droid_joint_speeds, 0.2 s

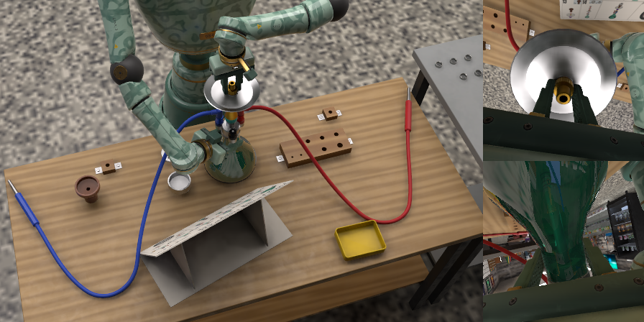R joints 43 9 -61 38 142 -95 93, 389 -7 141, -42 81 -41, -89 -46 1, 57. L joints 84 11 -85 99 121 -117 -50, 390 -10 378, 1 1 -100, 5 -100 -1, 27. Torso joints 450. Base. Camera 1442 -379 1719, -51 20 -84, 32 95 3

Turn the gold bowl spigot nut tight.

[0.00, 0.00, 0.00, 0.01, 0.00, 0.00, 0.00, 0.53, -0.26, -0.03, 0.29, 0.00, 0.02, -0.41, -1.94, 0.80, 0.000, 0.000, 0.000, 0.00]
